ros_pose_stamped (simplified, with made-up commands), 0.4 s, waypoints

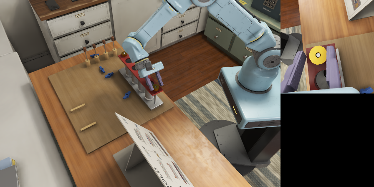R 554 70 1001, -33 67 -66, 89 46 2, 38. Camera 640 693 1703, -4 -64 -76, -100 7 -2
pose: {position: {x: 0.5543, y: 0.0698, z: 1.0005}, orientation: {x: -0.469, y: -0.781, z: -0.223, w: 0.347}}
gripper: {position: 0.0380}

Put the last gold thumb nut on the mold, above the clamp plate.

pose: {position: {x: 0.5530, y: 0.0692, z: 1.0264}, orientation: {x: -0.450, y: -0.796, z: -0.214, w: 0.344}}
